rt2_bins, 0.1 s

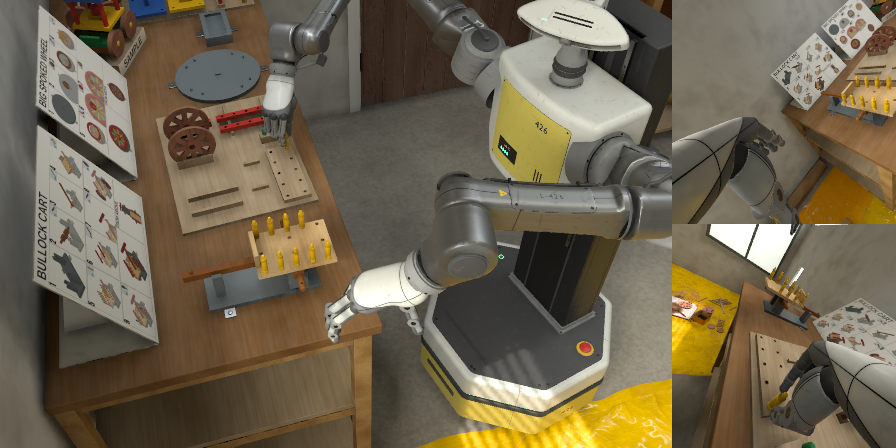R 527 -394 58, 4 4 -100, 69 73 5, 11, tips 15 31 134, 16 70 135, 7 47 80, -11 44 71. L 688 319 293, 0 0 -100, -86 52 0, 104, tips 9 10 133, 25 -112 135, 7 -113 135, -11 -113 131. Base. Camera 996 826 1174, -29 -60 -74, -88 47 -3

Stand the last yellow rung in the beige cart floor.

0 128 128 128 128 128 128 244 128 128 128 128 128 128 128 128 128 128 128 128 128 128 128 128 128 128 0 128 128 128 128 128 128 128 128 128 128 128 128 128 128 128
